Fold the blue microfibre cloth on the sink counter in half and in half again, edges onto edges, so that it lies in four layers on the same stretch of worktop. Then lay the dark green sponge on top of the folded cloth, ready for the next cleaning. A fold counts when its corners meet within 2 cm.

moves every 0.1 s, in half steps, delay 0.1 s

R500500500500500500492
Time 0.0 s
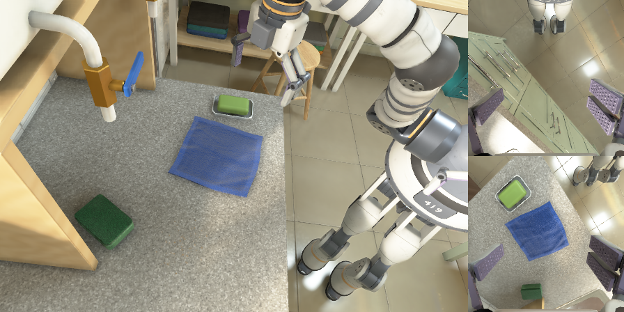C555 R527598364500600500574500433120e587568350 L614609304500600500574500433120e669572270

R495508495500506500500
R490520487502516500475
R483536476502528500500
R473552465502540502460
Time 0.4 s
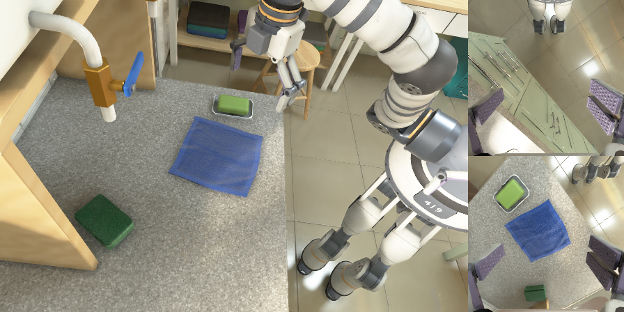C555 R526601362500600501569500427112e587569349 L614609304500600500574500433120e669572270

R468562460504548501474
R466564458504552501478
R466566454504556501500e475550463
R466566454504554503475
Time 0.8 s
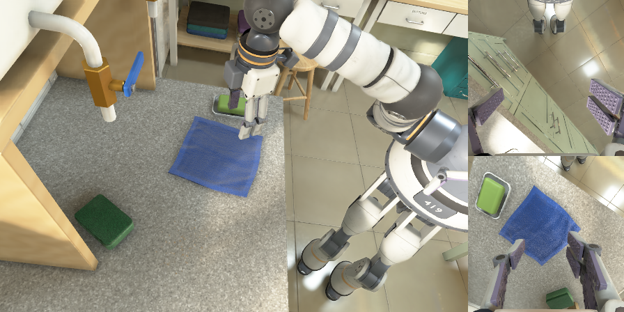C555 R519614353500600504538503408059e583577342 L614609304500600500574500433120e669572270

R464570454504554503500
R464572454502554502486
R466574456502552502500
R468572458502546502500
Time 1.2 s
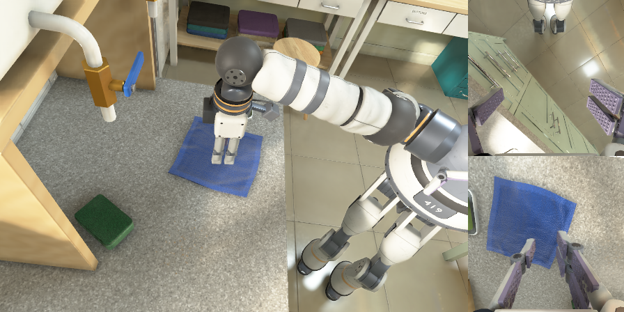C555 R511630343502600507498507400033e577588336 L614609304500600500574500433120e669572270

R473560467502536502500
R481544478500524502500
R490524487500512502500
R495508495498504502500
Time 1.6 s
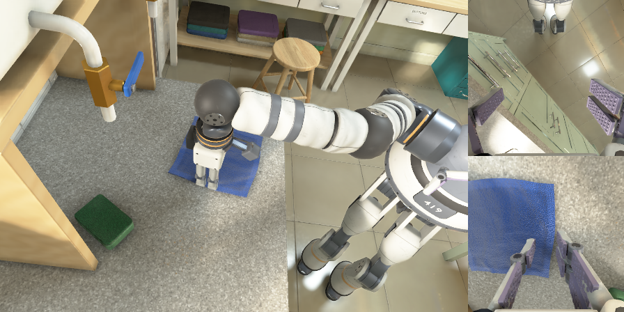C555 R507642337503600509474509404033e571596334 L614609304500600500574500433120e669572270

hold
R500500500
hold
R500510498
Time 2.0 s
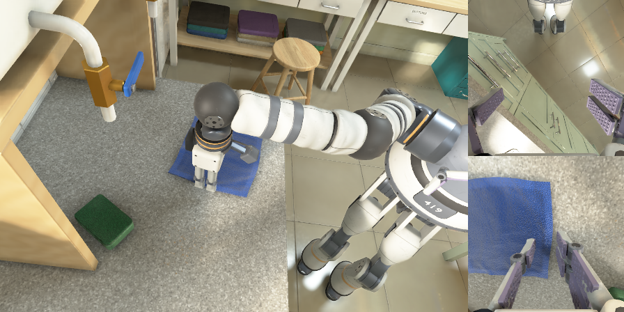C555 R506642336502600508473508404033e571596334 L614609304500600500574500433120e669572270

R498524498e498520488
R496532499e498522488
R496532499502500500488
R497522494
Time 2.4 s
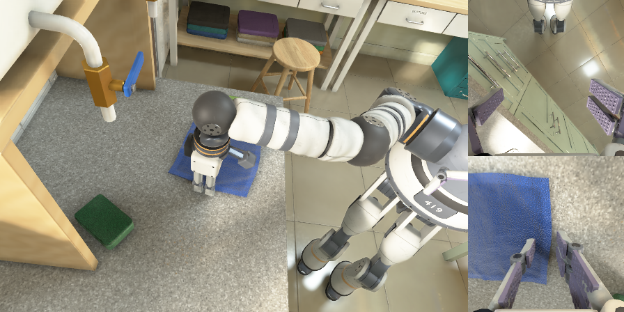C555 R506647336502600508474509404033e571599333 L614609304500600500574500433120e669572270

R497506490500500500478
R496504488
R496504486500500500467
R496502486
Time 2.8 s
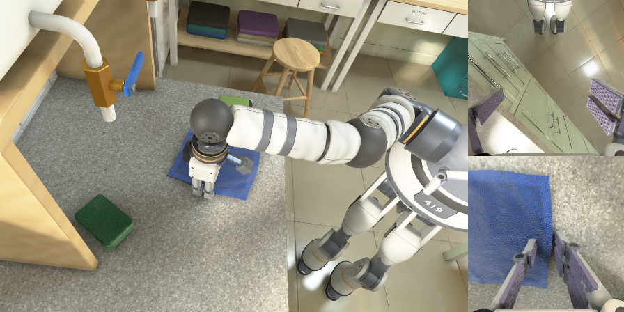C555 R505649334503600509474509404020e571601333 L614609304500600500574500433120e669572270

R496500488
R496500488
R496500488
R496500488
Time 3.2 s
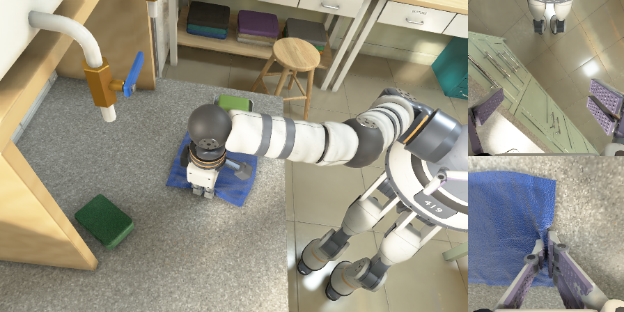C555 R504649332503600509473510404004e570601333 L614609304500600500574500433120e669572270

R496500488
R496488488
R497472490
R501452504
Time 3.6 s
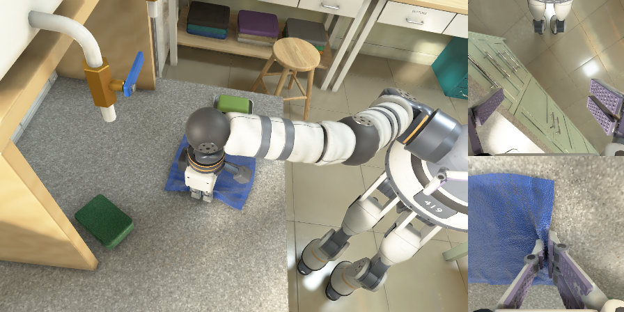C555 R504647329503600509474510404004e568602334 L614609304500600500574500433120e669572270

R507438521
R511436539
R516450556
R516466558e518478498
